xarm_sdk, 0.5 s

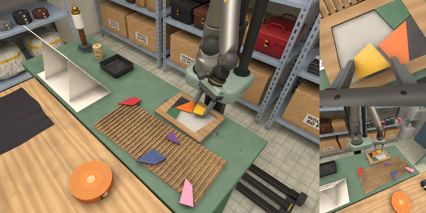R 356 186 808, 39 -13 -91, -31 -95 1, 66. Base. Camera 959 547 1481, -50 -51 -70, -70 71 -2
arm.set_servo_cartesian([356.3, 186.1, 807.8, 179.7, -24.5, -17.7])
arm.set_gripper_position(510)
base.move(0.0, 0.0, 0.0)

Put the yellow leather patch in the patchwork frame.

arm.set_servo_cartesian([348.9, 176.4, 795.5, 179.9, -24.0, -17.8])
arm.set_gripper_position(480)
base.move(0.0, -0.2, 0.0)
